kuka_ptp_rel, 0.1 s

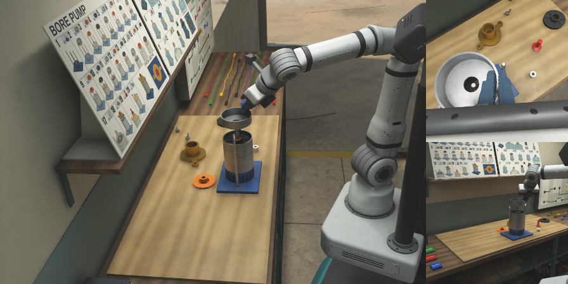R joints -45 -15 110 -36 63 -116, 417 196 238, 64 -10 -76, -15 -99 0, 4. Torso joints 280. Base. Camera -178 1280 871, 48 -71 -51, -86 -51 -9

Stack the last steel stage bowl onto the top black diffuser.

PTP_REL {A1 0.09, A2 0.01, A3 1.00, A4 -0.27, A5 -0.87, A6 0.58}
GRIP(0.0)
